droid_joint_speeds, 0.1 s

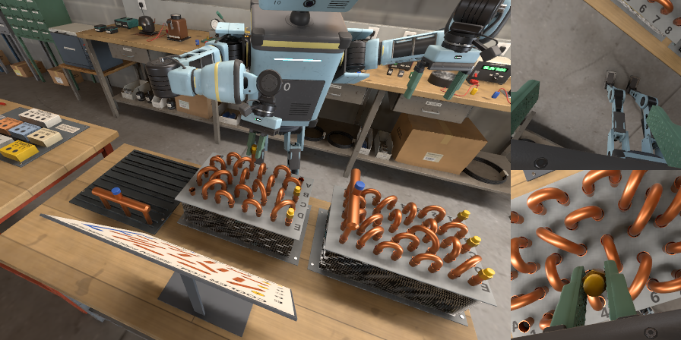R joints 108 36 -86 119 -108 102 -71, 459 -163 258, 33 -18 -93, -49 -87 0, 19. L joints 142 60 -95 104 114 -110 48, 409 331 440, 0 0 -100, 0 -100 0, 110. Torso joints 474. Base. Camera 1027 -199 705, -74 6 -67, 4 100 5

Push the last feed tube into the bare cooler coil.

[0.02, -0.69, -0.03, -0.41, -0.02, 0.01, -0.03, 1.00, 0.00, 0.00, 0.00, 0.00, 0.00, 0.00, 0.00, 0.00, 0.000, 0.000, 0.000, 0.00]
